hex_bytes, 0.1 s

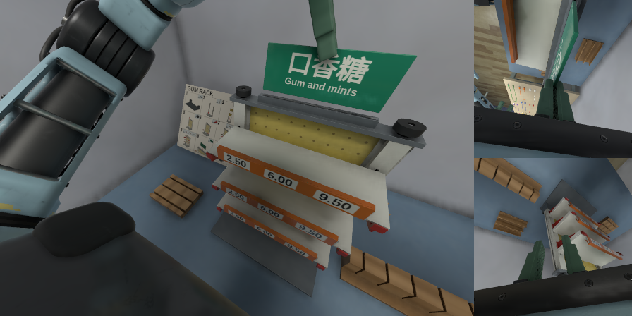R 300 98 1, -20 91 37, -94 -7 -35, 28. L 123 40 257, 40 88 -25, 50 2 86, 3. Base. Head 29 43. Camera 521, 0 69 73, 100 0 0

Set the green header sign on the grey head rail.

800800800800800800BEC8018077FE800800800FFF800800800800800
